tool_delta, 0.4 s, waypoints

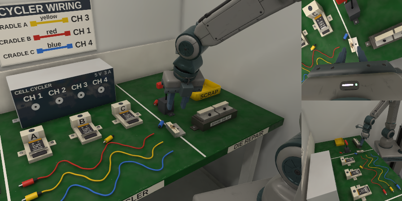R 74 381 675, -13 95 28, 97 6 22, 34. Camera 489, -1 47 88, 100 2 0

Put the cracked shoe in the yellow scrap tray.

R476498525501504477500
